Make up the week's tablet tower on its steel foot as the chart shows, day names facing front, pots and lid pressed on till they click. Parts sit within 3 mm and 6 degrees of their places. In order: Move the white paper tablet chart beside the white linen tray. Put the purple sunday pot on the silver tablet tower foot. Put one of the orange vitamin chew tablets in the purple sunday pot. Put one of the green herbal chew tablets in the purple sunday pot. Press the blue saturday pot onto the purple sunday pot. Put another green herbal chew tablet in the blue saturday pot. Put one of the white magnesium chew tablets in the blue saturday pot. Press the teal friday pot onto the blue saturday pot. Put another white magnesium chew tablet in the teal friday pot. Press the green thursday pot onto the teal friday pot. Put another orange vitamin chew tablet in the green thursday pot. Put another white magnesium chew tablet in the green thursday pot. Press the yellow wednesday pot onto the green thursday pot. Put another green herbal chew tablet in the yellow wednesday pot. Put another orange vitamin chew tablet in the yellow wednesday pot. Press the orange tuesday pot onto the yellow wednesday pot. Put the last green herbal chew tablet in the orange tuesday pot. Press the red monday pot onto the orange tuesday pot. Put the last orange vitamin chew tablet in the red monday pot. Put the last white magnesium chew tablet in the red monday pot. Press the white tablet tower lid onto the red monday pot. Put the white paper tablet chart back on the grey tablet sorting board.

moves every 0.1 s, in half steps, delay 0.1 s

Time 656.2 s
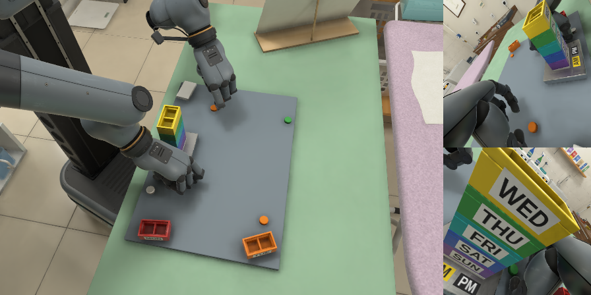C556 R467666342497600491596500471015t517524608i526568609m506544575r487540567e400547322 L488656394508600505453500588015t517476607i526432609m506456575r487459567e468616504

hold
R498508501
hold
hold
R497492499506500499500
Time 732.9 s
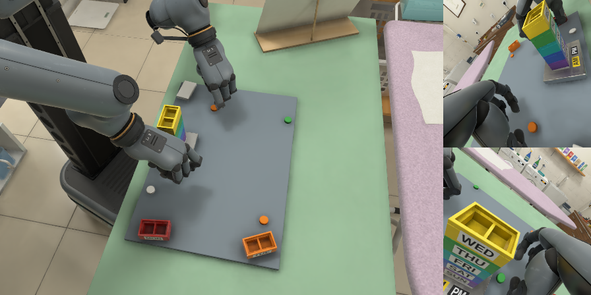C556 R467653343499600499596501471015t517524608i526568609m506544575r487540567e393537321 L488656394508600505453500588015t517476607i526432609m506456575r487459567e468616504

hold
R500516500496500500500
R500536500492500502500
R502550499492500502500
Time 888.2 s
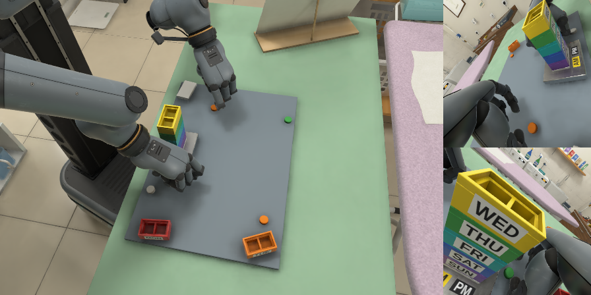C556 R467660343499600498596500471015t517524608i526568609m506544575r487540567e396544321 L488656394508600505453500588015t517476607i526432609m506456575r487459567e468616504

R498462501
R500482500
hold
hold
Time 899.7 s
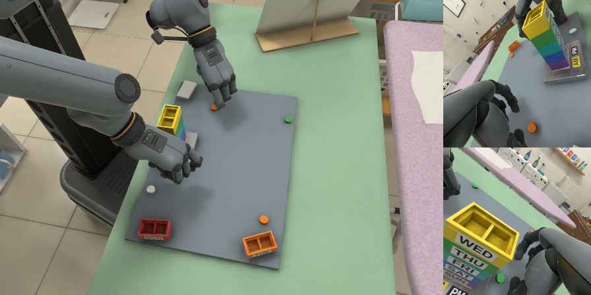C556 R467653343499600499595501470015t517524608i526568609m506544575r487540567e393537322 L488656394508600505453500588015t517476607i526432609m506456575r487459567e468616504

R500516500497500499500
R501534502494500501500
R499550503492500502500
R501554502491500501500
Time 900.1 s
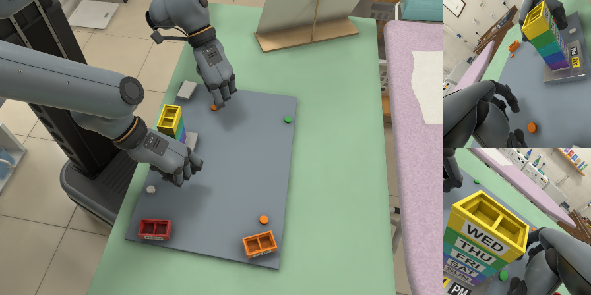C556 R467657343498600496595501470015t517524608i526568609m506544575r487540567e395540322 L488656394508600505453500588015t517476607i526432609m506456575r487459567e468616504

R501544502491500501500
R498530501
R498520501
R498514501
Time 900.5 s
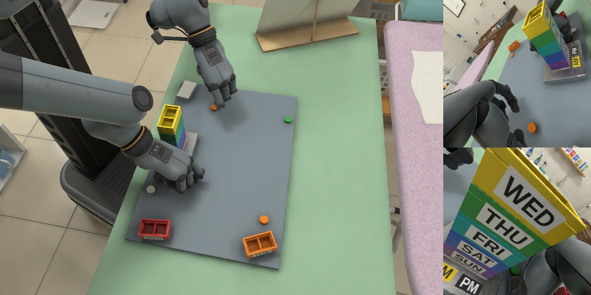C556 R467666343497600492595500470015t517524608i526568609m506544575r487540567e400547322 L488656394508600505453500588015t517476607i526432609m506456575r487459567e468616504

hold
hold
hold
R497494499504498500500
R497476499509498499500
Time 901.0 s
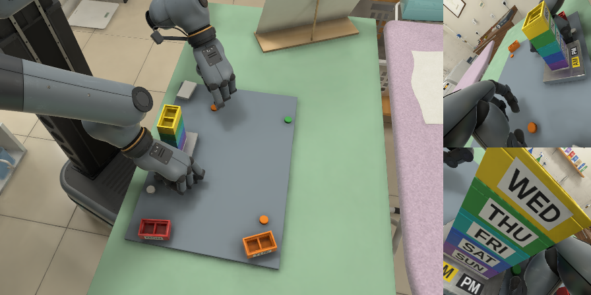C556 R467666343498600492595499470014t517525607i526568609m506544575r487540567e400548322 L488656394508600505453500588015t517476607i526432609m506456575r487459567e468616504

R499452498511500498500
R500438500511500498500
R500444500
R500462500e492466507
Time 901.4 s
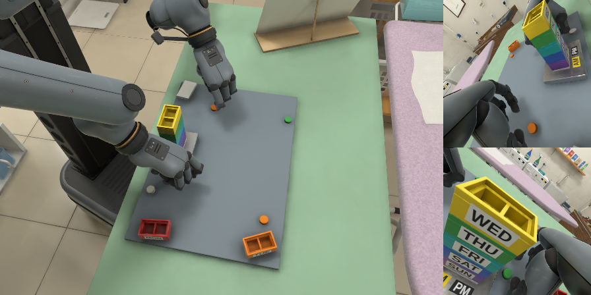C556 R467658343499600499596500471015t517524608i526569609m506544575r487540567e395541321 L488656394508600505453500588015t517476607i526432609m506456575r487459567e468616504

R503482501e501482506
Re505494504
R500500500
hold
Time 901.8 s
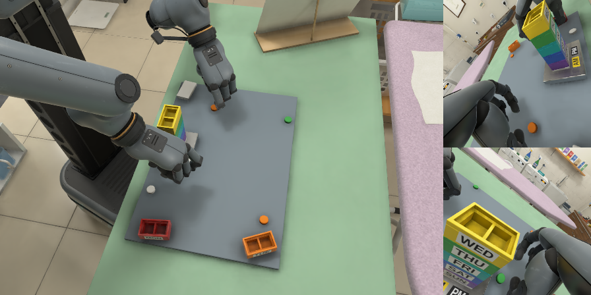C556 R467653343499600499596501471015t517524608i526569609m506544575r487540567e394537322 L488656394508600505453500588015t517476607i526432609m506456575r487459567e468616504

R498502501
R500516500496500500500
R500534500492500502500
R498548501492500502500
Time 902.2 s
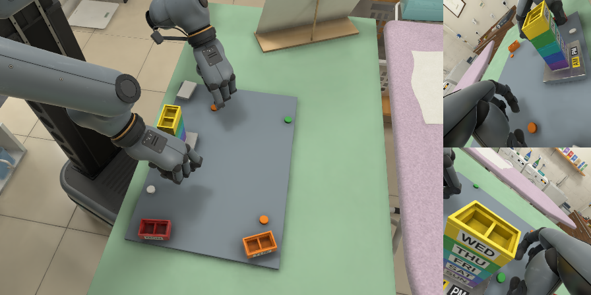C556 R467654343499600498596500471015t517524608i526569609m506544575r487540567e394538322 L488656394508600505453500588015t517476607i526432609m506456575r487459567e468616504

R500554500491500501500
R500544500491500501500
R498530501
R500518500
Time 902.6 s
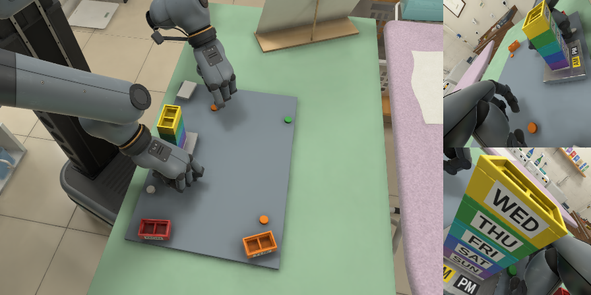C556 R467664343497600492596500471015t517524608i526569609m506544575r487540567e399546322 L488656394508600505453500588015t517476607i526432609m506456575r487459567e468616504

R501512502
R498510501
hold
hold
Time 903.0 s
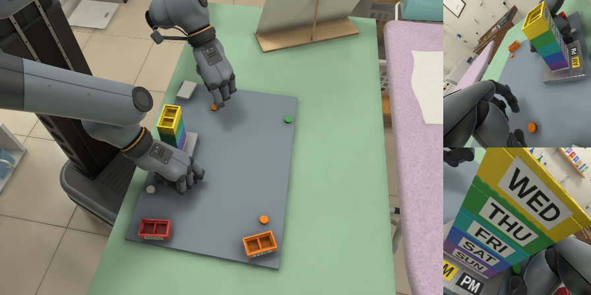C556 R467666343498600491596499471014t517525607i526568609m506544575r487540567e400548322 L488656394509600505453500588015t517476607i526432609m506456575r487459567e468616504

hold
R497492499504500500500
R497476499509500499500
R499452498511500498500
R500436500511500498500
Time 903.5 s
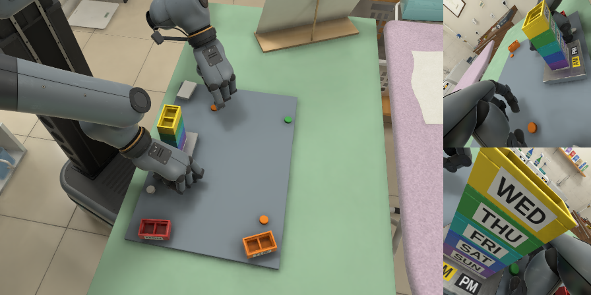C556 R467664343498600495596500471015t517524608i526568609m506544575r487540567e398546321 L488656394508600505453500588015t517476607i526432609m506456575r487459567e468616504

R500444500506500499500
R500464500e492466507
R500484500
hold
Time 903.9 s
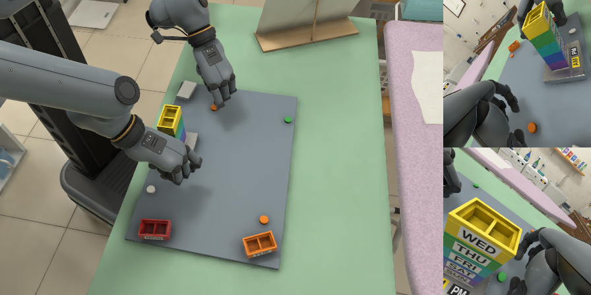C556 R467653343499600499596500471015t517524608i526568609m506544575r487540567e393537322 L488656394508600505453500588015t517476607i526432609m506456575r487459567e468616504

hold
R500498500
R500500500
R501516502497500499500
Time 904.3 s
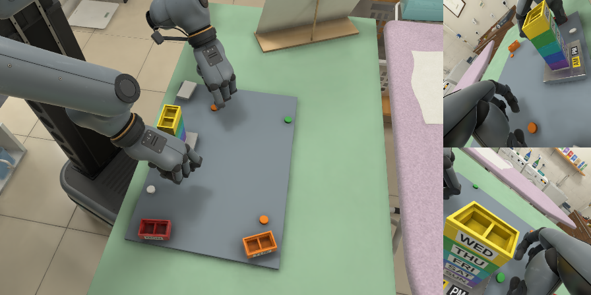C556 R467653343499600499596501471015t517524608i526568609m506544575r487540567e394536322 L488656394508600505453500588015t517476607i526432609m506456575r487459567e468616504

R501534502494500501500
R501548502490500503500
R501554502490500503500
R501544502493500500500
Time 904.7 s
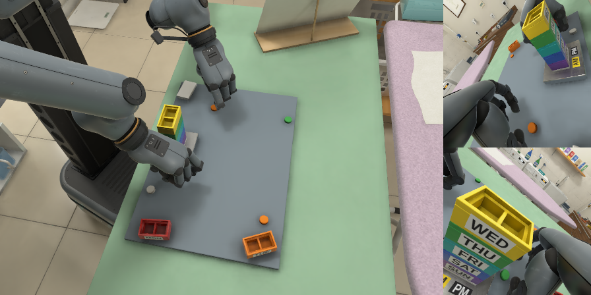C556 R467659343498600495596501471015t517524608i526568609m506544575r487540567e397541322 L488656394508600505453500588015t517476607i526432609m506456575r487459567e468616504

R498528501495500499500
R497518499
R500512500
R500508500
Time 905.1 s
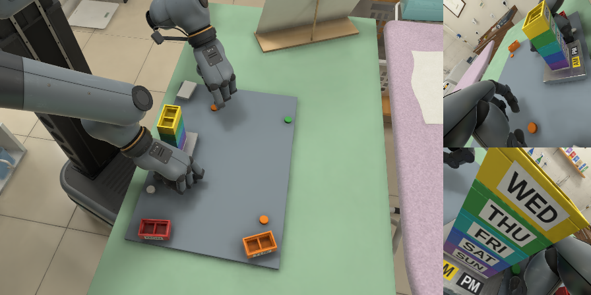C556 R467666343498600491596499471015t517524608i526568609m506544575r487540567e400548322 L488656394508600505453500588015t517476607i526432609m506456575r487459567e468616504

hold
hold
R500492500505500501500
R499474498512500500500
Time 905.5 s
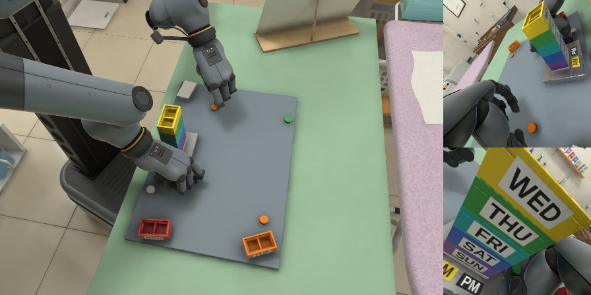C556 R467666343498600492596499471014t517525607i526568609m506544575r487540567e400548322 L488656394508600505453500588015t517476607i526432609m506456575r487459567e468616504

R499452498512500497500
R498438501511500498500
R500446500
R500462500
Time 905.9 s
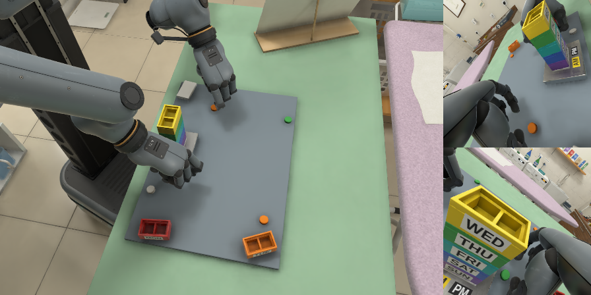C556 R467656343499600500596501471015t517524608i526568609m506544575r487540567e395541321 L488656394508600505453500588015t517476607i526432609m506456575r487459567e468616504

R500482500
hold
hold
hold
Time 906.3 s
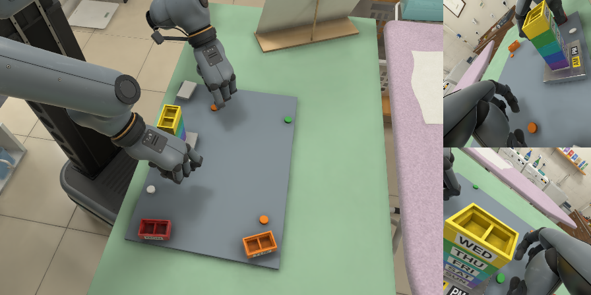C556 R467653343499600500596501471015t517524608i526568609m506544575r487540567e393537322 L488656394508600505453500588015t517476607i526432609m506456575r487459567e468616504

R501516502496500500500
R501536502491500501500
R499550503491500501500e526536501
R500554500491500501500
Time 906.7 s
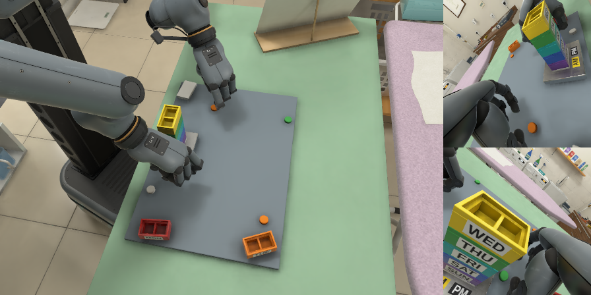C556 R467658343498600496596501471015t517524608i526568609m506544575r487540567e396540322 L488656394508600505453500588015t517476607i526432609m506456575r487459567e468616504

R500544500491500501500
R498530501
R498518501
R498514501
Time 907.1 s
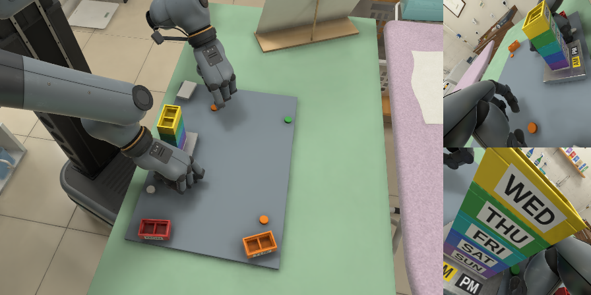C556 R467666343498600491596500471015t517524608i526568609m506544575r487540567e400547322 L488656394508600505453500588015t517476607i526432609m506456575r487459567e468616504

hold
hold
hold
R500494500505500501500
R500476500509500499500
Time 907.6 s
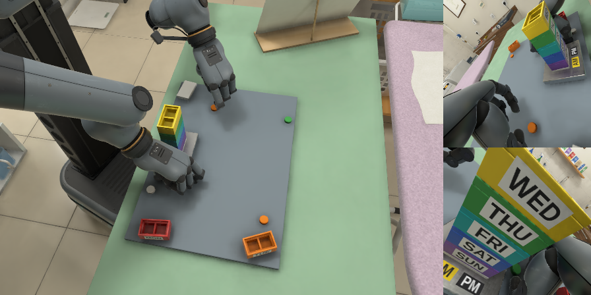C556 R467666343498600491596499471014t517525607i526568609m506544575r487540567e400548322 L488656394508600505453500588015t517476607i526432609m506456575r487459567e468616504

R501452497511500498500
R497438499511500498500
R498444501
R501462502
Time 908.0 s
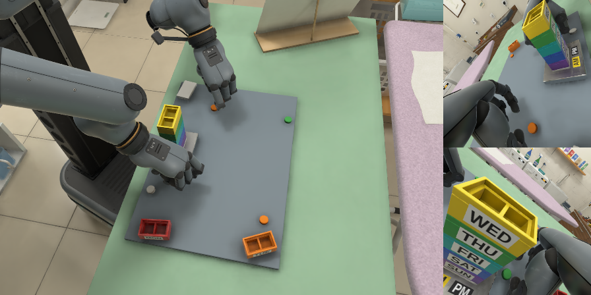C556 R467658343499600499596500470015t517524608i526569609m506544575r487540567e395541322 L488656394508600505453500588015t517476607i526432609m506456575r487459567e468616504

R502482499
hold
R500500500
hold
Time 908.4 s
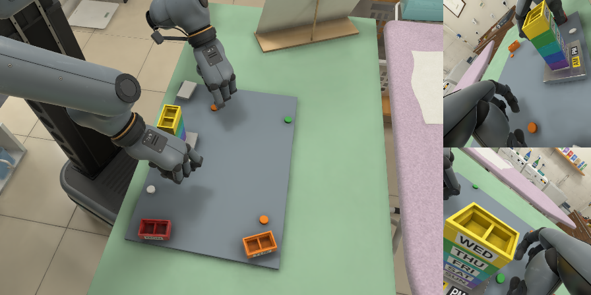C556 R467653343499600499596501470015t517524608i526569609m506544575r487540567e394537322 L488656394508600505453500588015t517476607i526432609m506456575r487459567e468616504

R498502501
R499516503497500499500
R501534502494500501500
R500548500490500503500
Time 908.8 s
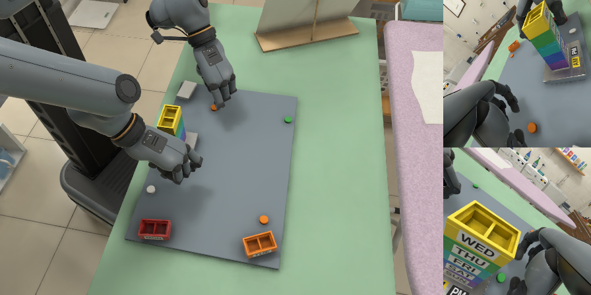C556 R467654343499600499596500471015t517524608i526569609m506544575r487540567e394538322 L488656394508600505453500588015t517476607i526432609m506456575r487459567e468616504

R498554501489500502500e530540503
R499544503493500500500
R499528503496500500500
R500518500
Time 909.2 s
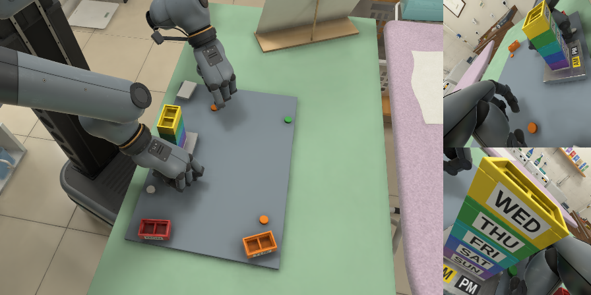C556 R467664343498600492596500471015t517524608i526569609m506544575r487540567e400546322 L489656394508600505453500588015t517476607i526432609m506456575r487459567e468616504

R500514500
hold
R497508499
hold
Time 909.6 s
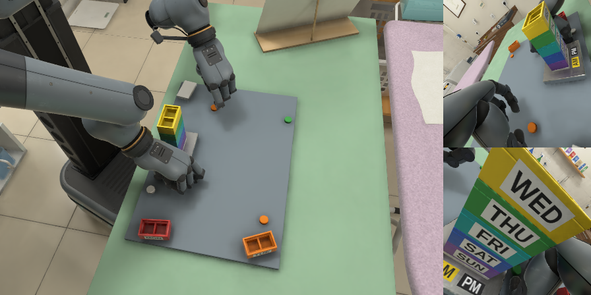C556 R467666343498600491596499471014t517525607i526568609m506544575r487540567e401548323 L488656394508600505453500588015t517476607i526432609m506456575r487459567e468616504

hold
R497494499504500500500
R497476499511500498500
R501450497512500497500
R499436498511500498500
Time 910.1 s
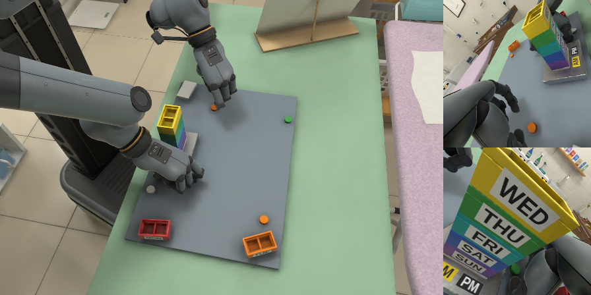C556 R467664343498600495596500470015t517524608i526568609m506544575r487540567e399546322 L488656394508600505453500588015t517476607i526432609m506456575r487459567e468616504

R498446501
R501464502
R503482501
hold
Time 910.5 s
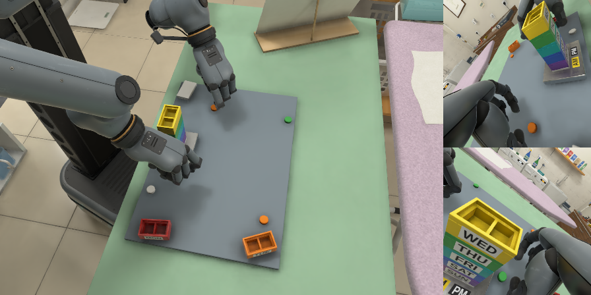C556 R467653343499600500596500470015t517524608i526569609m506544575r487540567e394537322 L488656394508600505453500588015t517476607i526432609m506456575r487459567e468616504

hold
hold
R498516501496500500500
R498536501492500502500
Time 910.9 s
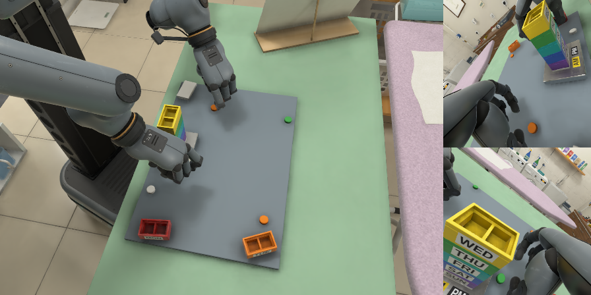C556 R467653343499600500596501470015t517524608i526569609m506544575r487540567e394536322 L488656394508600505453500588015t517476607i526432609m506456575r487459567e468616504

R500550500490500503500
R499554498489500502500
R500544500493500500500
R498530501496500500500
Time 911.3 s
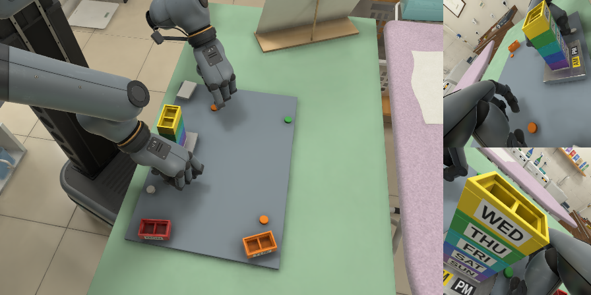C556 R467662343497600493596501470015t517524608i526569609m506544575r487540567e399544322 L489656394508600505453500588015t517476607i526432609m506456575r487459567e468616504

R500518500
R501514502
R498510501
hold
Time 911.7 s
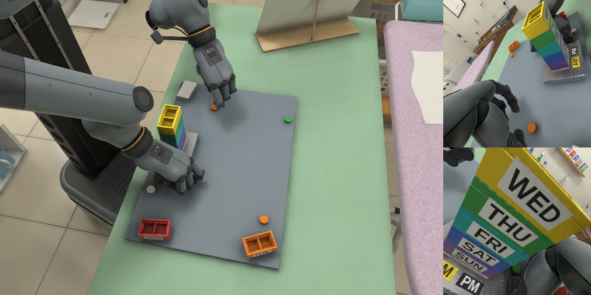C556 R467666343497600491595500470014t517525607i526567608m506544575r487540567e401548322 L488656394508600505453500588015t517476607i526432609m506456575r487459567e468616504

hold
R497494499504500500500
R497476499511500498500
R500452500512500497500
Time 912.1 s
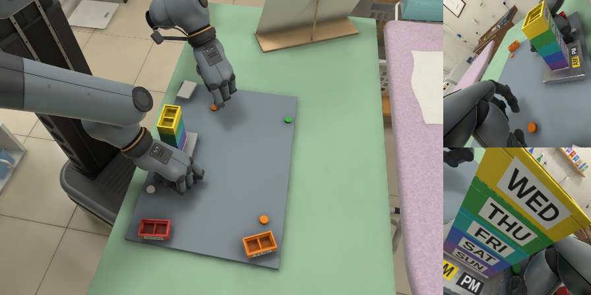C556 R467666343498600492595500470015t517525608i526568609m506544575r487540567e400547322 L488656394508600505453500588015t517476607i526432609m506456575r487459567e468616504

R500436500510500497500
R500444500506500499500
R500464500
R500484500
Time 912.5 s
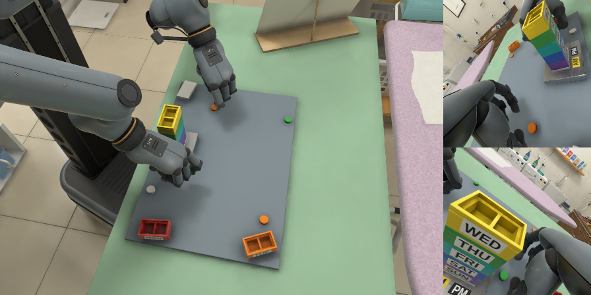C556 R467655343500600499595500470015t517524608i526568609m506544575r487540567e394539321 L488656394508600505453500588015t517476607i526432609m506456575r487459567e468616504

hold
hold
R500498500
R500498500
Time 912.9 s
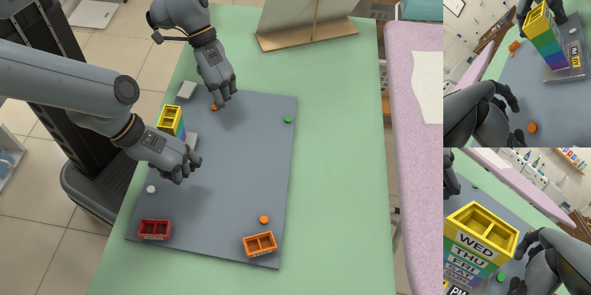C556 R467653343499600500595501470015t517524608i526568609m506544575r487540567e393537322 L488656394508600505453500588015t517476607i526432609m506456575r487459567e468616504

R500502500
R501518502496500500500
R501534502492500502500
R500546500492500502500
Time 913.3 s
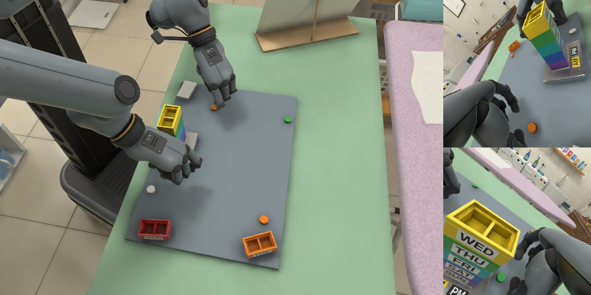C556 R467654343499600499596500470015t517524608i526568609m506544575r487540567e394538322 L488656394508600505453500588015t517476607i526432609m506456575r487459567e468616504

R501552502491500501500
R501544502491500501500
R499528503494500501500
R500518500
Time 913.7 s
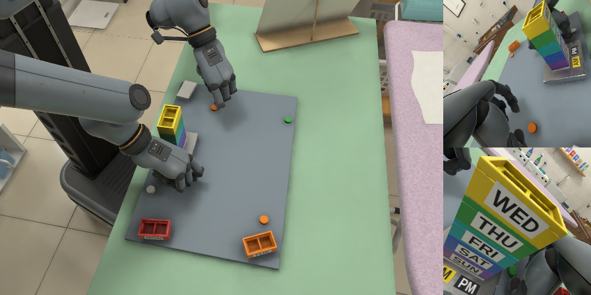C556 R467664343498600492596500470015t517524608i526568609m506544575r487540567e399546322 L488656394508600505453500588015t517476607i526432609m506456575r487459567e468616504

R500514500
hold
hold
hold
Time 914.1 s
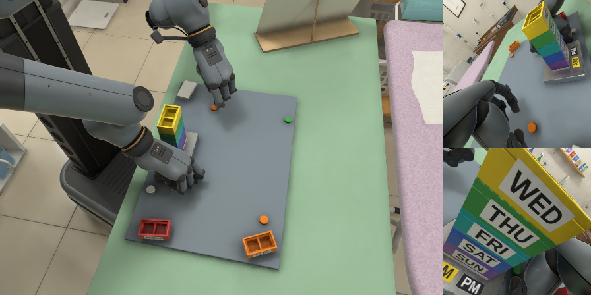C556 R467666343498600491595499470014t517525607i526568609m506544575r487540567e400548322 L488656394508600505453500588015t517476607i526432609m506456575r487459567e468616504

R497492499504500500500
R497474499511500498500
R499452498512498497500
R499438498512500497500
